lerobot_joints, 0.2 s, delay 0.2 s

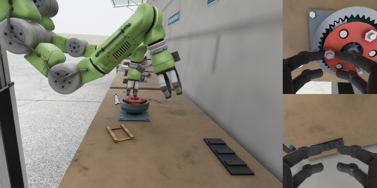R joints 18 4 30 99 126 140 48, 547 -352 197, 40 -13 -91, 48 87 8, 25, tips 18 -21 131, 18 21 130, -18 20 131, -18 -20 131. L joints -21 0 68 31 132 132 -131, 500 31 89, -10 3 -99, -23 -97 0, 25, tips 18 21 130, 18 -20 130, -18 -20 130, -18 20 130. Torso joints 790. Base. Camera 257 -848 346, 31 91 -26, 95 -31 5
{"right_j1.pos": 18.2, "right_j2.pos": 4.5, "right_j3.pos": 30.1, "right_j4.pos": 99.4, "right_j5.pos": 126.1, "right_j6.pos": 139.7, "right_j7.pos": 47.8, "right_grip.pos": 20, "right_thumb_x.pos": 18.0, "right_thumb_y.pos": -20.6, "right_thumb_z.pos": 130.6, "right_index_x.pos": 18.4, "right_index_y.pos": 20.6, "right_index_z.pos": 130.5, "right_middle_x.pos": -18.4, "right_middle_y.pos": 19.9, "right_middle_z.pos": 130.6, "right_ring_x.pos": -18.4, "right_ring_y.pos": -20.0, "right_ring_z.pos": 130.6, "left_j1.pos": -21.2, "left_j2.pos": -0.2, "left_j3.pos": 68.2, "left_j4.pos": 30.9, "left_j5.pos": 132.2, "left_j6.pos": 132.5, "left_j7.pos": -130.7, "left_grip.pos": 20, "left_thumb_x.pos": 18.5, "left_thumb_y.pos": 20.8, "left_thumb_z.pos": 130.5, "left_index_x.pos": 18.4, "left_index_y.pos": -20.4, "left_index_z.pos": 130.3, "left_middle_x.pos": -18.4, "left_middle_y.pos": -19.9, "left_middle_z.pos": 130.2, "left_ring_x.pos": -18.4, "left_ring_y.pos": 19.6, "left_ring_z.pos": 130.1, "t1.pos": 789.9, "forward.pos": 0.0, "left.pos": 0.0, "turn_left.pos": 0.0}

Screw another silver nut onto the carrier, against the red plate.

{"right_j1.pos": 18.3, "right_j2.pos": 4.4, "right_j3.pos": 30.1, "right_j4.pos": 99.4, "right_j5.pos": 126.1, "right_j6.pos": 139.7, "right_j7.pos": 47.8, "right_grip.pos": 20, "right_thumb_x.pos": 18.0, "right_thumb_y.pos": -20.5, "right_thumb_z.pos": 130.6, "right_index_x.pos": 18.4, "right_index_y.pos": 21.2, "right_index_z.pos": 130.4, "right_middle_x.pos": -18.4, "right_middle_y.pos": 20.1, "right_middle_z.pos": 130.7, "right_ring_x.pos": -18.4, "right_ring_y.pos": -20.2, "right_ring_z.pos": 130.4, "left_j1.pos": -20.4, "left_j2.pos": 1.4, "left_j3.pos": 58.2, "left_j4.pos": 43.8, "left_j5.pos": 134.7, "left_j6.pos": 135.6, "left_j7.pos": -79.6, "left_grip.pos": 20, "left_thumb_x.pos": 18.5, "left_thumb_y.pos": 21.0, "left_thumb_z.pos": 130.4, "left_index_x.pos": 18.4, "left_index_y.pos": -20.0, "left_index_z.pos": 130.3, "left_middle_x.pos": -18.4, "left_middle_y.pos": -20.1, "left_middle_z.pos": 129.8, "left_ring_x.pos": -18.4, "left_ring_y.pos": 19.0, "left_ring_z.pos": 129.5, "t1.pos": 789.9, "forward.pos": 0.0, "left.pos": 0.0, "turn_left.pos": 0.0}
